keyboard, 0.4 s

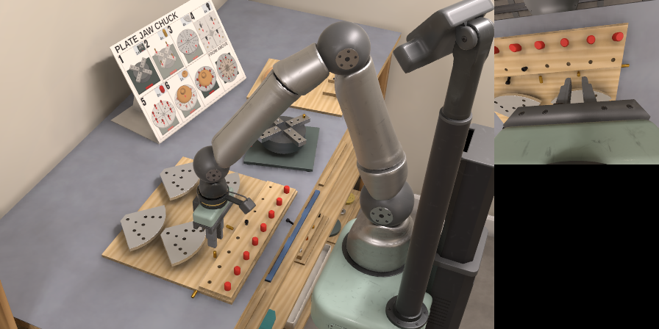R -70 1134 1080, 1 100 1, -42 1 -91, 20. Base. Camera 1205, 0 65 76, 100 0 0

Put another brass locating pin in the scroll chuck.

> a2 f10 s4
